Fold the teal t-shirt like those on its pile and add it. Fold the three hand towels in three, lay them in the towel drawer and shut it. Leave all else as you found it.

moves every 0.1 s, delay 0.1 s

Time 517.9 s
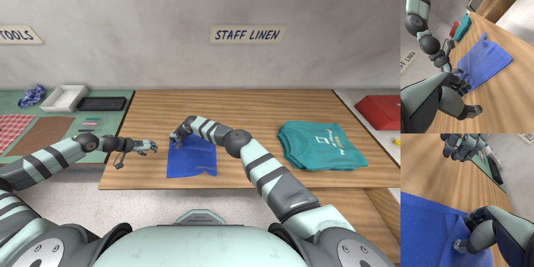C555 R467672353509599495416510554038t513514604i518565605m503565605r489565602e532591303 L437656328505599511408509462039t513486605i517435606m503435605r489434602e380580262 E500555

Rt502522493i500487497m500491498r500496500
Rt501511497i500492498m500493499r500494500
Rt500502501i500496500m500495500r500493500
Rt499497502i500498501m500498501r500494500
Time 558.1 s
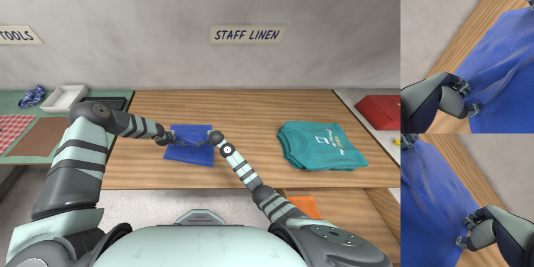C555 R515673357500600498497502600029t513519605i518560605m503560605r489561602e561635272 L461674356501600497504497400031t513483604i518440605m503440605r490439602e431566307 E500555

R499499511502500500500e499493510 L500499511m500499500r500499500
R500498511t500499500i500501500m500501500r500501500e499494510 L500499511502500501500t500501500i500498500m500498500r500498500
R500495510t500498500i500502500m500502500r500502500e499494510 L500495510
R500492507t500499500i500501500m500501500r500501500e498494509 L500492508500500500500t500501500i500498500m500498500r500498500
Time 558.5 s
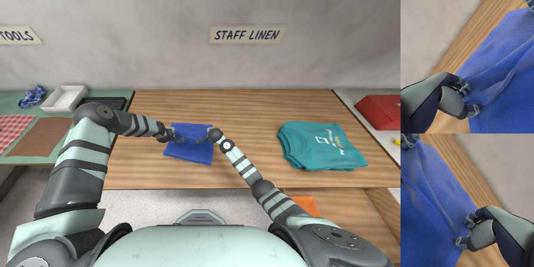C555 R515673362500600500497500600031t513518605i518561605m503561605r489562602e561633276 L461674362500600500504500400033t513485605i518439605m503439605r490438602e432568307 E500555

R500489506t500497500i500502500m500502500r500502500 L500489507t500502500i499498500m500498500r500498500
R500489506t500499500i500501500m500501500r500501500 L499489506t500501500
R500489507t500497500i500503500m500503500r500503500 L500489506t500502500i500497500m500498500r500498500
R500490506 L500490506t500501500i500498500
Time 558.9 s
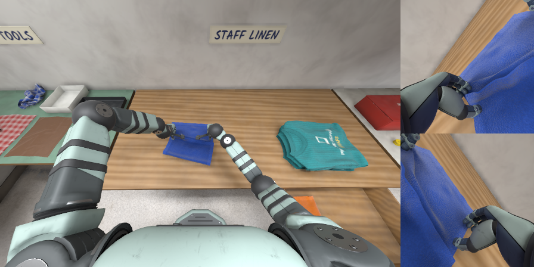C555 R515668366500600500497500600035t513515605i518563605m503563605r489564602e559630280 L461670366500600500504500400037t513486604i517436605m503436605r489436602e433565307 E500555

R500494503
L500497501
hold
hold
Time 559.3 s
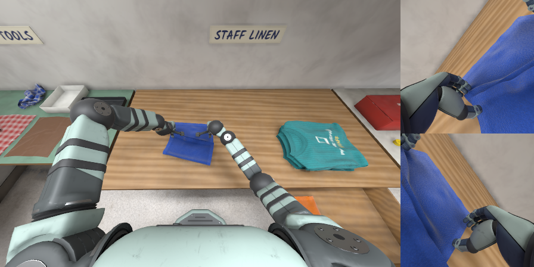C555 R514667367500600500497500600039t513513605i518565605m503566605r489566602e559629281 L461668367500600499504499400039t513487604i517435605m503435605r489434602e433564307 E500555

R500499508501501500500t500499500i500501500m500501500r500501500 L500499510501502500500t500502500i500498500m500498500r500498500
R500499518501503500500 L500499522501503500500
R499499522500504500500t500497500i500503500m500503500r500503500e491481521 L499500528500504500500t500503500i500497500m500497500r500497500
R499500522500504501500t500499500i500501500m500501500r500501500e491479521 L499500528500504500500t500501500i500499500m500499500r500499500
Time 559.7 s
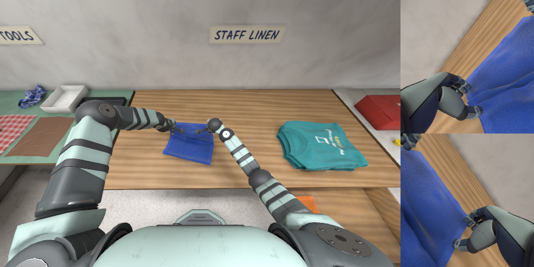C555 R514667372500600500499500600041t512513605i518566605m503566606r489566602e557627284 L460668374500600500501500400042t513488605i517433605m503433605r489433602e434566308 E500555

R498499521500504501500t500496500i500504500m500504500r500504500e490478521 L499499527500504500500t500503500i500497500m500497500r500497500
R499499520500505500500t500499500i500501500m500501500r500501500e488477521 L500499525500504500500t500501500i500499500m500499500r500499500
R499498520500504500500t500495500i500504500m500504500r500504500e485474521 L500499526500504500500t500504500i500496500m500496500r500496500
R499498519500504500500e482473519 L499498525500504500500
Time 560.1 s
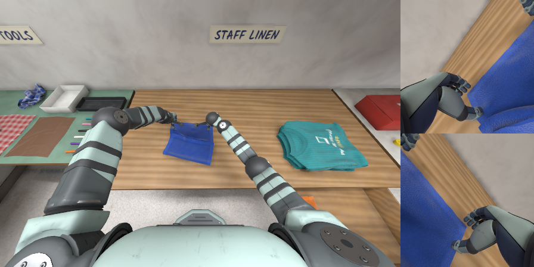C555 R514667383500600500506500600047t512510605i518569605m503570605r489570602e552616294 L460668387500600499494499400047t513491605i518431605m503430605r489430602e441576308 E500555

R500499511e487481512 L500498515
R500499503 L500499504501501500500
L500498498
hold
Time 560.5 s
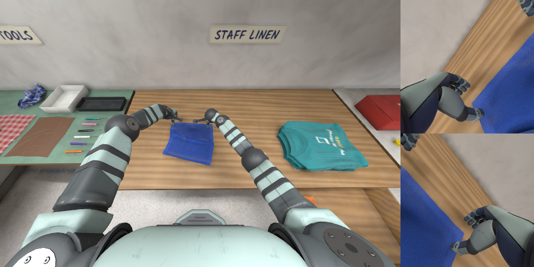C555 R513667386500600500509500600053t512507605i518572605m503572605r489572602e549611297 L460668391500600499491499400052t512493605i518428605m503428605r489428602e444580308 E500555

hold
R501499498
hold
R501502498 L500502498
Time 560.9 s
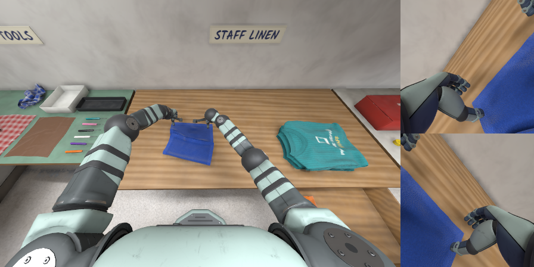C555 R513667386500600500509500600053t512507605i518572605m503572605r489572602e549611297 L460668391500600500491500400052t512493605i518428605m503428605r489428602e444580308 E500555

R501508499 L500508497
R501512500e492491505 L501512496
R501513500e491488506 L501513497
R502511499e491489505 L501511497
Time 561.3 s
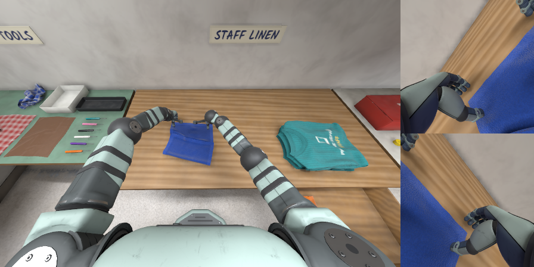C555 R514671387500600500509500600053t512507605i518572605m503572605r489572602e548610298 L460672391500600500491500400052t512493605i518428605m503428605r489428602e444583308 E500555

R501508499e490491502 L501508497
R501505498e491493502 L500505498
R500504497e492494502 L500504497
R501502497e494494502 L500503497
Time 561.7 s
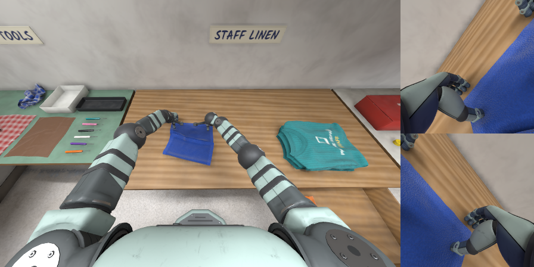C555 R514674387500600500509500600053t512506605i518572605m503572605r489572602e545608299 L460675391500600500491500400053t513494604i518428605m503428605r489428602e446588307 E500555

R501502497
L500503497
hold
Rt501500500
Rr500498500 Lt500498500i500501500r500503500
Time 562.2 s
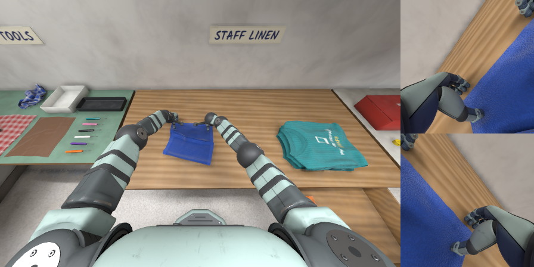C555 R514675388500600500509500600053t512506605i518572605m503572605r489572602e544606300 L460676392500600500491500400053t512493604i518428605m503428605r489428602e447590307 E500555

Rt501506500i500496500m500498500r500494500 Lt501493500i500503500m500502500r500506500
Rt500501500i500498500r500499500 Lt500498500i500501500m500501500r500501500
Rt500504500i500498500r500499500 Lt501495500i500502500m500501500r500502500
Rt501512499i500494500m500497499r500497500 Lt501488500i500506500m500503500r500503500
Rt500503500i500498500m500497500r500499500 Lt500497500i500502500r500501500
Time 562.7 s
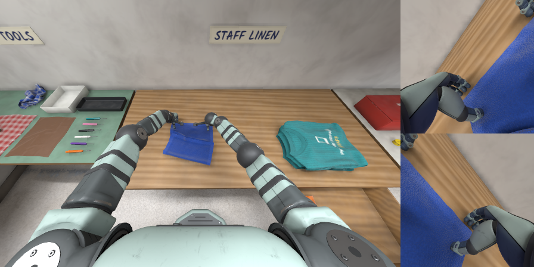C555 R514675388500600500509500600050t512507605i518569605m503570606r489569602e544606300 L460676392500600500491500400050t512492604i518430605m503429605r489431602e447590307 E500555

Rt501506500i500497500r500498500 Lt501491500i500504500r500503500
Rt501508500i500495500m500496500r500495500 Lt500499500i500499500r500499500
Rt501513498i499492499m500495499r500493500 Lt500497500i500501500m500503500r500501500
Rt501515498i499491499m500494499r500494500 Lt501494500i500503500m500502500r500504500
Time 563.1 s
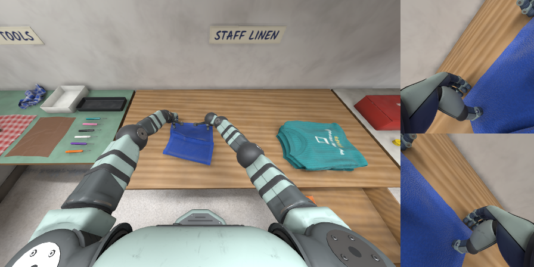C555 R514675388500600500509500600039t513514605i518563605m503566605r489565602e544606300 L460676392500600500491500400044t512490604i517434605m503432605r489433602e447590307 E500555

Rt501510498i500494499m500495499r500494500 Lt500499500i500501500r500501500
Rt500503500m500496500r500495500 Lt501496500i500502500m500501500r500501500
Rr500495500 Lt501489499i500504499m500503499r500504500
Rt500498501i500501501r500496500 Lt501483498i500508499m500504499
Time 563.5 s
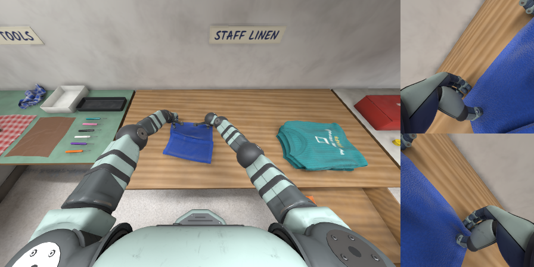C555 R514675388500600500509500600022t513524603i518556604m503560604r489557602e544606300 L460676392500600499491500400042t512490604i517436605m503434605r489435602e447590307 E500555

Rt500498501r500499500 Lt502476495i500511498m500507499r500504500
R501501498t500495501i500503501m500502501r500503500 Lt502479495i500511498m500507499r500504500
Rt500493501i500505500m500503501r500508500 Lt501490498i500506499r500505500
Rt500493501i500506500m500504500r500508500 Lt500500501i500502500m500503500r500506500
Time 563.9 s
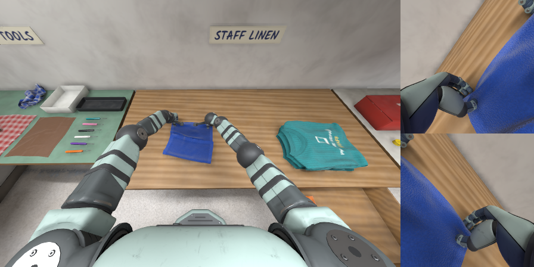C555 R514675388500600500509500600024t513522604i518558605m503560605r489557602e544606300 L460676391500600500491500400011t514468600i517447603m503442604r489441602e447590307 E500555

Rt500492501i500504500 Lt499504502i500500501m500503501r500506500
Rt500492501 Lt499506502i500499501m500502501
Rt500493501 Lr500503500
Rt500493500 Lt499506502m500501500r500503500
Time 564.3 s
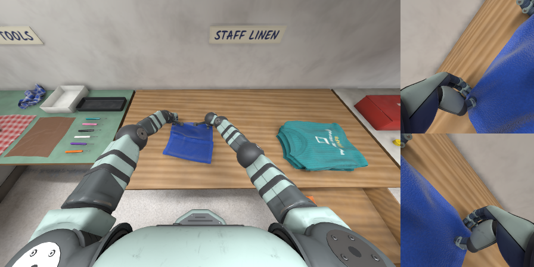C555 R514675388500600500509500600033t513517604i518563605m503563605r489564602e544606300 L460676392500600500491500400011t513469602i517447604m503444605r489448602e447590307 E500555

Rt500499500r500498500 Lt499506502r500501500
Rt500507499i500497499m500499500r500494500 Lt499508502i500496500m500498500r500496500
Rt501515498i500493499m500497500 Lt499511503i500493501m500495501r500492500
Rt502522495i500489498m500495499 Lt500511502i500493501r500492500
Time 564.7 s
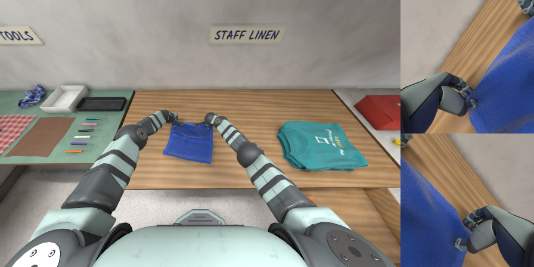C555 R514675388500600500509500600034t513516604i518562605m503563605r489561602e544606300 L460676392500600500491500400014t513471602i517446605m503444605r489448602e447590307 E500555

Rt502519495i500490498m500495499 Lt500511502r500493500
Rt501508498i500495499m500496499r500497500 Lt500511501m500498500
Rt499499501i500499500m500498500r500496500 Lt500511501
Rt499496502 Lt500510501
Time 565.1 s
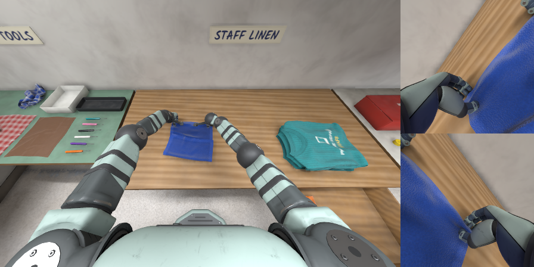C555 R514675388500600500509500600010t514534601i518554604m503558604r489557602e544606300 L460676392500600500491500400026t513478604i518439605m503440606r489439602e447590307 E500555

Rt499495502i500500501m500500501r500497500 Lt500509501
Rt499495502r500499500 Lt500500501i500502500m500501500r500504500
Rt499493502i500502501r500502500 Lt501491499i500506499m500503499r500507500
Rt499490502i500503500m500501500r500505500 Lt501483497i500509498m500505499
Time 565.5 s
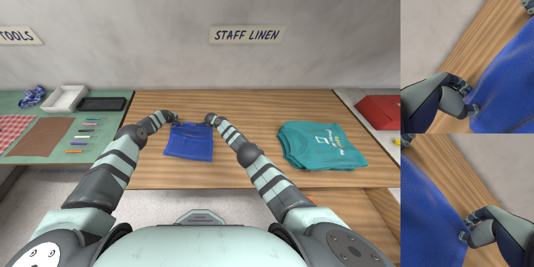C555 R514675388500600500509500600013t513531602i518555605m503558605r489553602e544606300 L460676392500600500491500400031t513482604i518440605m503439606r489439602e447590307 E500555

Rt500489502i500503500r500505500 Lt502481495i500510497m500506498r500504500
Rt500490501 Lt501488497i500506499r500503500
Rt500491501i500501500r500502500 L500501498t500498500i500501500m500502500r500503500
Rt500491501 Lt500503502i500499501r500503500
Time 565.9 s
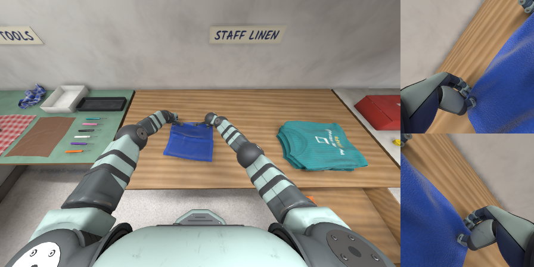C555 R514675388500600500509500600021t513524603i518558605m503558605r489558602e544606300 L460676391500600500491500400009t514468601i518449603m503444604r489446602e447590307 E500555

Rt500496501r500498500 Lr500501500
Rt501506500i500496500m500499500r500495500 Lt499506502i500498501m500500501r500498500
Rt501515496i499492498m500496499r500495500 Lt499509502i500497501m500499501r500496500
R501501497t502523492i499488496m500494498 Lt499510502i500496501r500495500
